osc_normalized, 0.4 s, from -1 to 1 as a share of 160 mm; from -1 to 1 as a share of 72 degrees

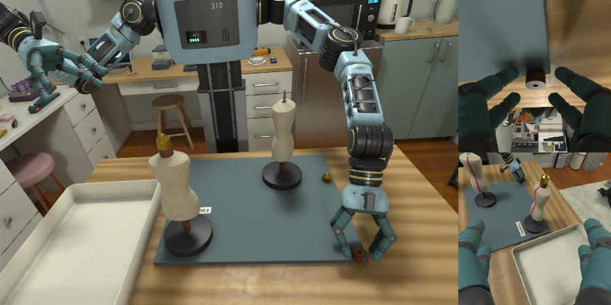R 496 -256 1158, 40 75 -52, 91 -39 13, 112, tips 19 -66 131, 19 66 131, -19 66 131, -19 -66 131. L 696 329 837, 52 -11 -85, 19 98 0, 40, tips 19 31 131, 19 -26 131, -19 -26 131, -19 26 131. Base. Camera 1032 118 1322, -82 -8 -56, -4 100 -9

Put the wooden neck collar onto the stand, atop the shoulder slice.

[0.000, 0.000, 0.000, 0.000, 0.000, 0.000, -1.00, 0.000, 0.000, 0.000, 0.000, 0.000, 0.000, 0.000, 0.000, 0.000, 0.000, 0.000, 0.000, 0.000, 0.000, 0.000, 0.000, 0.000, 0.000, 0.18, 0.005, -0.042, 0.002, 0.000, 0.000, 0.000, 0.000, 0.000, 0.000, 0.000, 0.000, 0.000, 0.000, 0.000, 0.000]
